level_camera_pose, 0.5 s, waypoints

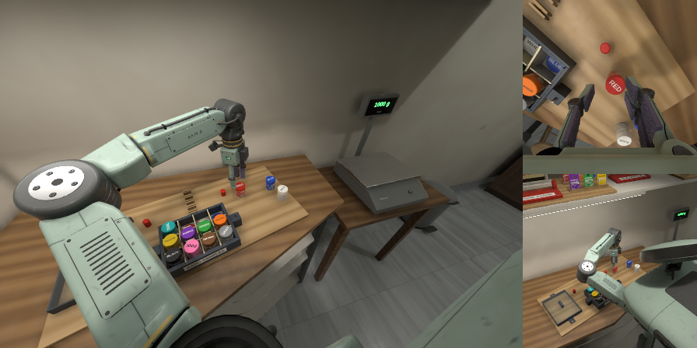R -92 429 487, -1 100 -1, 28 1 96, 50. Base. Camera 1355, 0 64 77, 100 0 0
R477607372499600499528501596050 B500500500

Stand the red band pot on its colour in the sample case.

R479609374499600500528500596050
